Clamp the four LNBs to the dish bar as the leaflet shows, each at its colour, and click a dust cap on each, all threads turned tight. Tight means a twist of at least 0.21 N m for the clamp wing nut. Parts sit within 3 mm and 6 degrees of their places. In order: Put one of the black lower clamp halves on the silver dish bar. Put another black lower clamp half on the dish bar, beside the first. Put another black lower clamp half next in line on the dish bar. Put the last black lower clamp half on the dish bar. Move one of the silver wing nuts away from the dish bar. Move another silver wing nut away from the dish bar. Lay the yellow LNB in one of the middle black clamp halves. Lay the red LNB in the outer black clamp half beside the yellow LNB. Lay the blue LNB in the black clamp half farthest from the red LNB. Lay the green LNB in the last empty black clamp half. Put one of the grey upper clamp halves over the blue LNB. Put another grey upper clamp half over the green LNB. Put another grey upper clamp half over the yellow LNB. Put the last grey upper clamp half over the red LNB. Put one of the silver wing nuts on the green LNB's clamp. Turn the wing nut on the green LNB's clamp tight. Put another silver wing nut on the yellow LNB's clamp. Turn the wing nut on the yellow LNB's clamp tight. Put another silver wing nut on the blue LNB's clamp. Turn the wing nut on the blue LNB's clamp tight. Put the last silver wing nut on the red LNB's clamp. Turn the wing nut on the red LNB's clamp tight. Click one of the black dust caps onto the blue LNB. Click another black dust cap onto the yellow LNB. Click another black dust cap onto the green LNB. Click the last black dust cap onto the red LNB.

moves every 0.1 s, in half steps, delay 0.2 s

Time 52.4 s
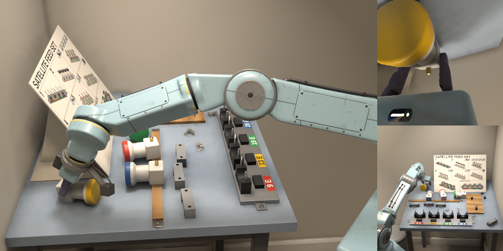C529 R426664469458590513473501404052e528600462

hold
hold
hold
hold
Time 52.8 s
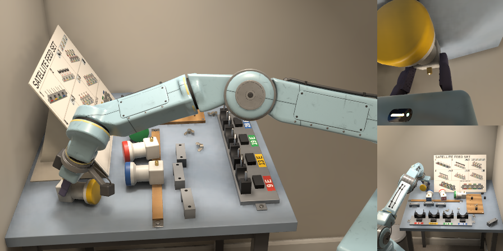C529 R426664469458590513473501404043e528600462

hold
hold
hold
R499500498
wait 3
R501480502
R503456503497502500500
R514420507496508498500
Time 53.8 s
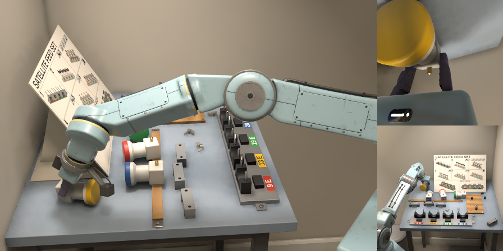C529 R426664468458590513473501404043e527600462

R528402510492518494500
R560410520482540489500
R591436532474562485500
R613468542473578481500e552406542
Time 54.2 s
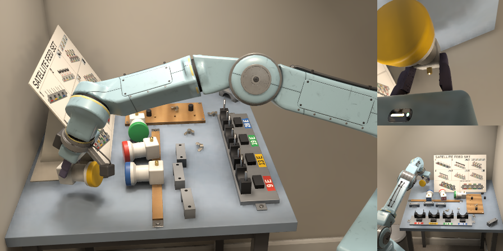C529 R429649470460591513466499406043e530590463

R622490545473586475500e553424539
R624502546476588476500
R627502546483590475500
R627500546489592475500
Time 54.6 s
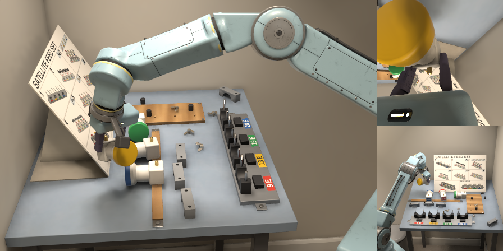C529 R449641477476596512426490433043e541570471

R624500546495592476500
R627500546500594473500
R624500546505592472500
R623500544509590474500
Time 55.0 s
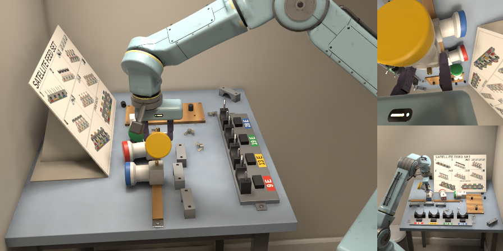C529 R479641488503600509400502505043e552556473

R627500546516590473500
R623498544522586473500e524476497
R622498545526586472500e520480499
R619498545532582472500e515486495
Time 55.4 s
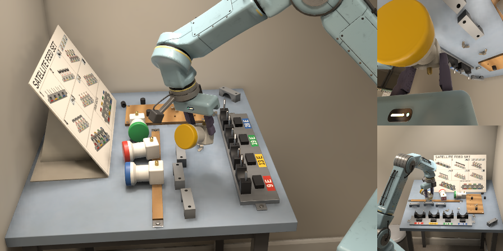C529 R507640498527596506428516568043e559549472

R607500537532572475500
R575510525524550482500
R543518516514528488500
R517514507506512495500
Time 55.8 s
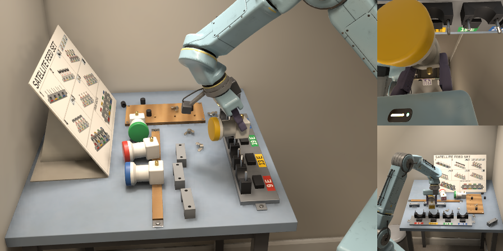C529 R532640507548588504482505598043e562545471

R504504502
hold
hold
R500524500
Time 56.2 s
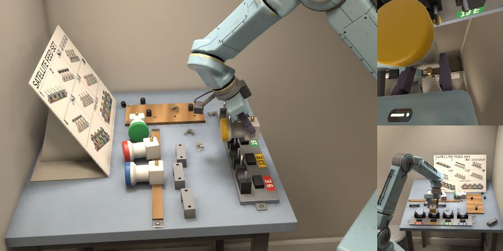C529 R538642509553585503496499600043e561546471

R500546500
R500560500
R500558500
R500546500
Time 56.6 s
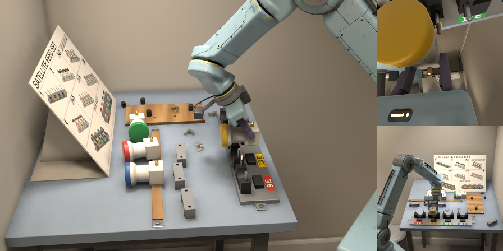C529 R538647509553585503495499600043e559548472

R500530500
R500512500
hold
hold
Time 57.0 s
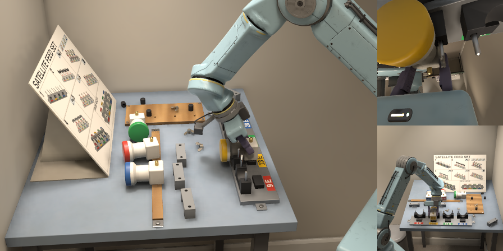C529 R538658509553585503495499600043e554554474

R500502500500500500510
R500502503500500500508
hold
hold
